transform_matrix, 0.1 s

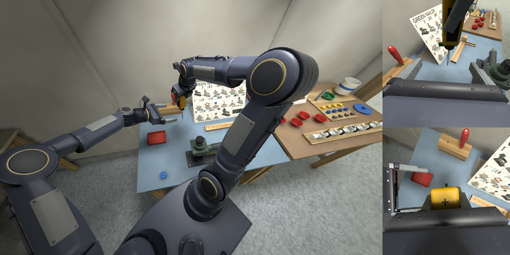R 471 -350 1141, 41 0 -91, -1 -100 0, 42. L 481 -277 1075, -10 -91 -40, -99 13 -3, 110. Base. Head -41 53. Camera 30 -49 1590, 46 -39 -80, -65 -76 0
right matrix: 0.913 -0.006 0.408 0.471 -0.005 -1.000 -0.003 -0.350 0.408 0.001 -0.913 1.141; gripper: 0.042
left matrix: -0.075 -0.992 -0.105 0.481 -0.398 0.126 -0.909 -0.277 0.914 -0.027 -0.404 1.075; gripper: 0.110
base: 0.000 0.000 0.000
head: -0.707 0.925

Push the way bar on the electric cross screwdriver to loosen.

right matrix: 0.908 0.108 0.405 0.450 0.098 -0.994 0.044 -0.353 0.408 -0.001 -0.913 1.147; gripper: 0.032
left matrix: -0.150 -0.970 -0.192 0.475 -0.498 0.242 -0.833 -0.262 0.854 -0.029 -0.519 1.075
